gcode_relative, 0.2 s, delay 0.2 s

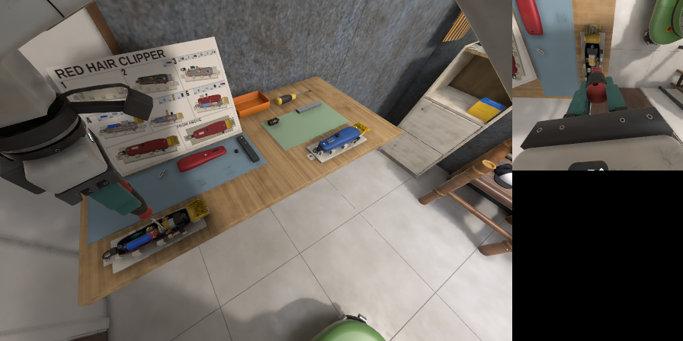R 714 286 1061, -1 3 -100, -97 -25 0, 31. Base. Head -28 54. Camera 506 161 1304, 51 -27 -81, -47 -88 0

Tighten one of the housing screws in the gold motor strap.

G91 G1 X-1.9 Y0.3 Z-0.1 A0.0 B0.1 C-22.8 S21.4
